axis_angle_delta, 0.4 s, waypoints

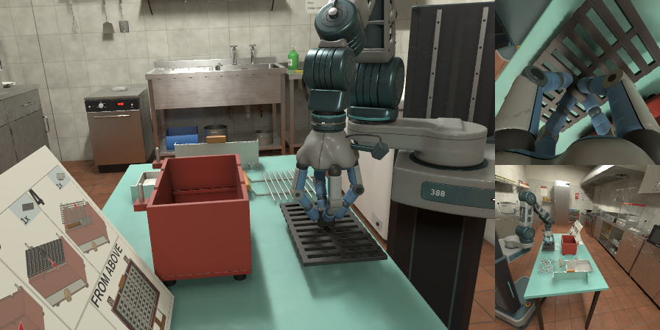R 324 -208 76, 0 0 -100, 48 -88 0, 25, tips 0 -22 157, 13 0 155, 0 21 158, -14 0 155. Base. Camera 1006 -55 400, -86 -39 -31, -40 91 -4

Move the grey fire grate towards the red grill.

position: 5.0 3.7 -0.4; rotation: -0.62 -0.78 -0.08 0.7; gripper: 1.0; thumb: 0.0 2.8 -1.7; index: -2.7 -0.1 -2.0; middle: 0.0 -4.0 -3.0; ring: 2.8 -0.1 -2.0
